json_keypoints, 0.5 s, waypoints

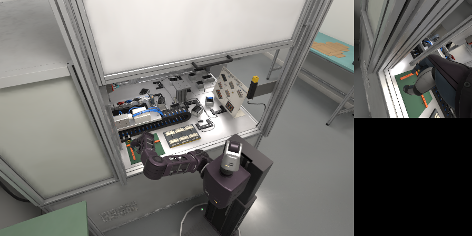R 289 -499 232, 1 0 -100, 33 -94 1, 23, tips 13 15 104, 13 64 105, 5 36 62, -8 34 56, -18 33 49. Base. Camera 551 264 1252, -44 -57 -69, -79 61 0
{"arm": {"points": [287.4, -498.7, 352.1, 281.6, -479.1, 231.9, 295.7, -519.4, 232.3], "thumb": [12.6, 14.8, 104.5], "index": [12.6, 63.9, 105.4], "middle": [5.0, 36.3, 61.9], "ring": [-8.4, 33.6, 55.6], "little": [-17.7, 33.3, 49.5]}, "base": [0.0, 0.0, 0.000]}

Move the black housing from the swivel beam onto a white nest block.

{"arm": {"points": [287.1, -498.6, 395.1, 281.2, -479.0, 274.9, 295.4, -519.5, 275.2], "thumb": [12.5, 15.0, 104.5], "index": [12.5, 63.9, 105.4], "middle": [5.0, 36.3, 62.1], "ring": [-8.4, 33.6, 55.8], "little": [-18.1, 33.1, 48.6]}}
